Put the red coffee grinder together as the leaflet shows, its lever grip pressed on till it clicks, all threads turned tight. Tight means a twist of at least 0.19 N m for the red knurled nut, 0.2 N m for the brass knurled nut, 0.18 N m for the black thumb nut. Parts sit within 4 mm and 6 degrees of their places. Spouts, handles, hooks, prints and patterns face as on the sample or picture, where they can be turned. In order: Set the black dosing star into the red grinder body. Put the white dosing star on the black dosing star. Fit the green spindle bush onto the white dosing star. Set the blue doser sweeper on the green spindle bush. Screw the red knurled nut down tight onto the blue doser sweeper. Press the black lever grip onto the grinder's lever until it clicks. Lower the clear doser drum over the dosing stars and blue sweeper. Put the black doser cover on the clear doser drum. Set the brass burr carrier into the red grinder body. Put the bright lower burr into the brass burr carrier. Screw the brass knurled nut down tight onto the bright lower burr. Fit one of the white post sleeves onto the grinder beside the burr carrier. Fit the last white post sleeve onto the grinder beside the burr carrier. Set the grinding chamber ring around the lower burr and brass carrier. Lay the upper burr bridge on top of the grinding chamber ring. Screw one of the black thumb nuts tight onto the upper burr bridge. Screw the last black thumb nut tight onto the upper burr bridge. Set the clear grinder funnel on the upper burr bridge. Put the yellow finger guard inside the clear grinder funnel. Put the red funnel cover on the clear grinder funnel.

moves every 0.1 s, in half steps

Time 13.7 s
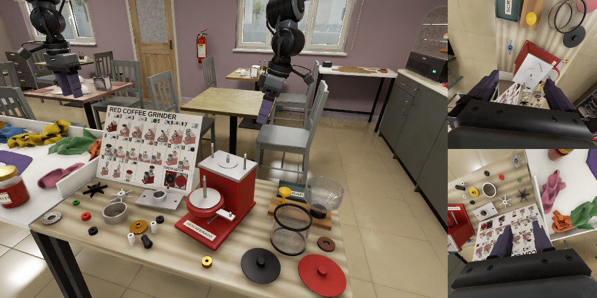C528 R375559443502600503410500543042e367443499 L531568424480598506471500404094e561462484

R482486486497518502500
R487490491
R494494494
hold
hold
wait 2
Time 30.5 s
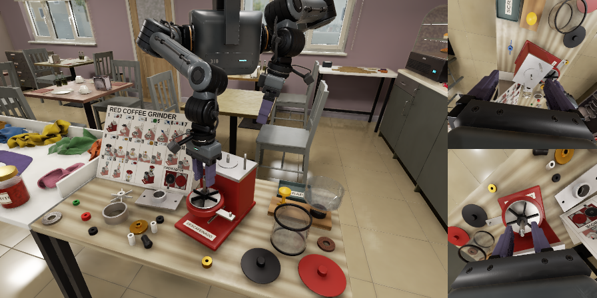C528 R486608392500600500425500566038e446515451 L531569424480598506471500404094e581494485

R470422512e449442506
R443468526500500500500
R421518536
R411542542
R412542541 L500500500
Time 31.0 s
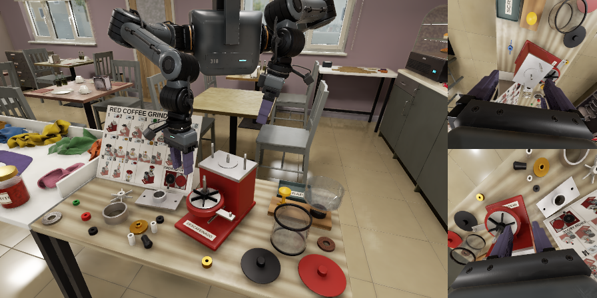C528 R467604401500600499425500566042e424509454 L531569424480598506471500404094e581494485

R413542538500498500500
R411542539
R411544542e425510531
R412542541
R413542538502498499500
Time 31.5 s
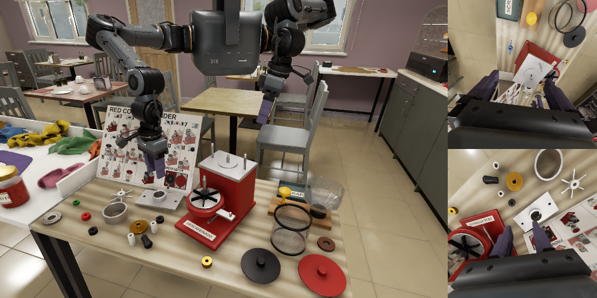C528 R442616412500600499424500565042e402512462 L531569424480598506471500404094e581494485

R411542539
R413542538
R411542539e434532549
R411542539e438532551
R411542539500498500500e448520549
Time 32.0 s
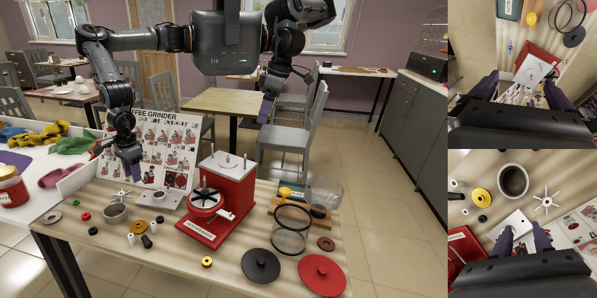C528 R417628424500600500423500564042e384519475 L531568424480598506471500404094e581494485

R416544539e455520545
R423546535e462524545
R442552525
R466556514
R485544507
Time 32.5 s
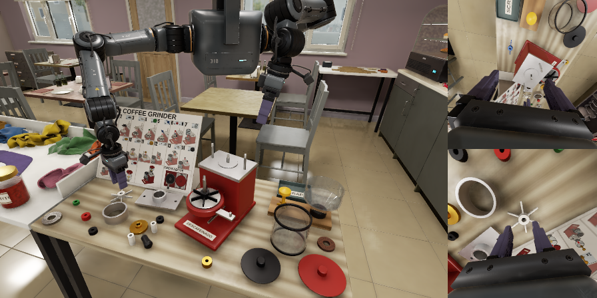C528 R402642431500600500423500564042e376525483 L531569424480598506471500404094e581494485

R497526502
R500512500
hold
hold
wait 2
R499508498
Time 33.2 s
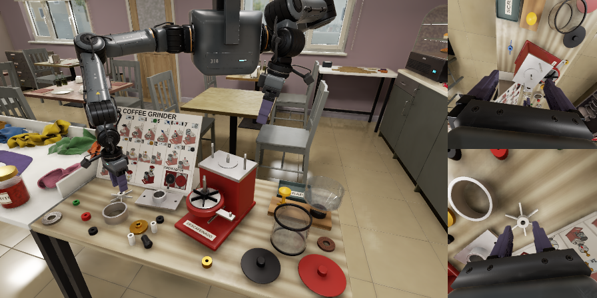C528 R401644431500600500423500564042e377527483 L531569424480598506471500404094e581494485

R496518498499498503500
R497530499
R498538501500500500500
R498532501
R500518500
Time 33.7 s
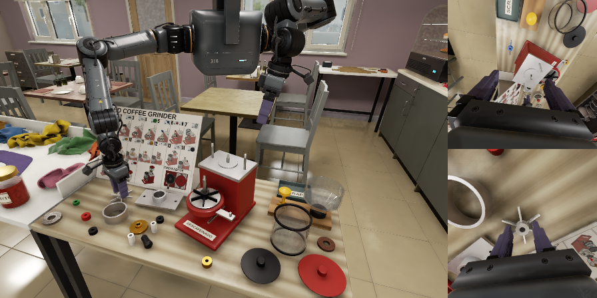C528 R401652431500600500422500563042e380530480 L531569424480598506471500404094e581494485

R499508498
hold
R500500500
R500500500500500500479
hold
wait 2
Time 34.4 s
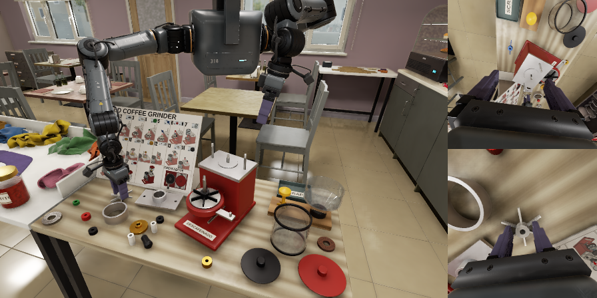C528 R401653431500600500423500563042e380531480 L531569424480598506471500404094e581494485

hold
hold
hold
hold
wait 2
R500488500
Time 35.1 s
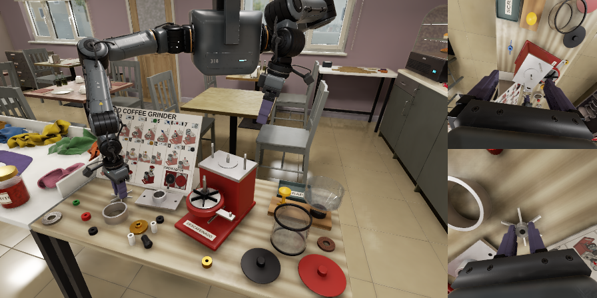C528 R401653431500600500423500563026e380531480 L531569424480598506471500404094e581494485

R502474499
R507452496500502500500
R516436492500506500500
R539432483500508500500
R561436473500510500500
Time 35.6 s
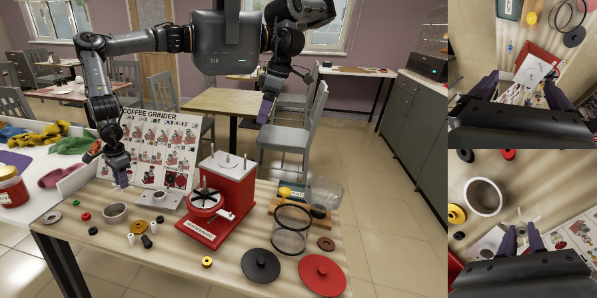C528 R405639429500600499425500566026e378526482 L531569424480598506471500404094e581494485

R576444466501510502500
R582452465503510501500
R582454465502512499500
R579454464500512500500
R580454466500510500500
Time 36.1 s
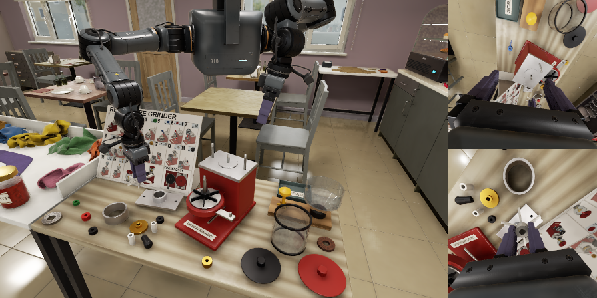C528 R429624418499600500433500574026e388522471 L531569424480598506471500404094e581494485

R582454465500510500500e555478456
R581454463500510500500
R581454463500510500500
R582454465500510500500e569476463
R580454466500510500500e571464467
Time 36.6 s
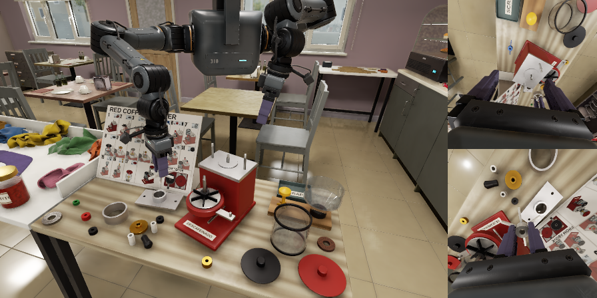C528 R452611408499600500441499581026e405517460 L531569424480598506471500404094e581494485

R581452463500510500500e576460471
R581452463500510500500e583464474
R581454463498510501500e583474478
R580454466500512500500e585474484
R579456467500512500500e592472489
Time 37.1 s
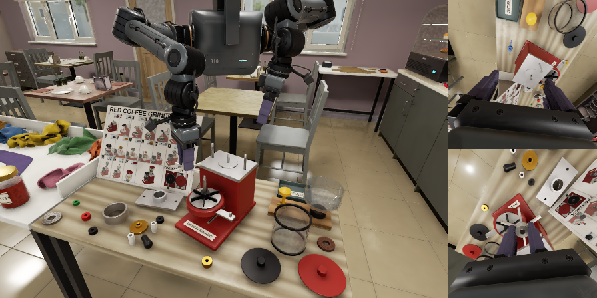C528 R474598398499600500450500587026e428507453 L531569424480598506471500404094e581494485

R576462466498510501500e593482493
R561490473500506500500
R541518483500504500500
R519528493
R505522497
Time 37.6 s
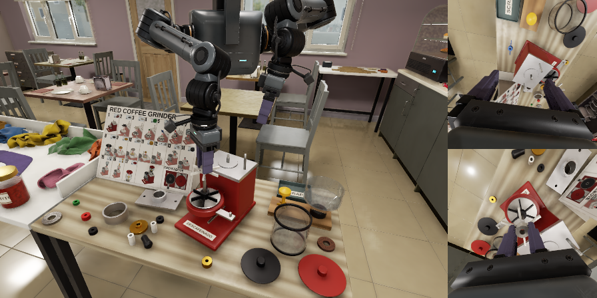C528 R486598393499600500454500589026e447508452 L531569424480598506471500404094e581494485

R499512498
hold
R499500498500502500500
hold
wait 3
R498502501
